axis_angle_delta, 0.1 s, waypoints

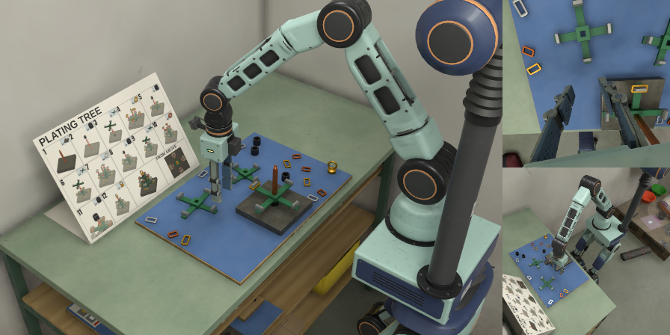R 512 110 115, 0 -1 -100, 22 -98 1, 46. Base. Camera -316 1052 1156, 48 -62 -61, -79 -61 0

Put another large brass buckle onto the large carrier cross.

position: 0.9 5.1 -1.6; rotation: 0.16 -0.13 0.98 0.9
base: 0.0 0.1 0.0
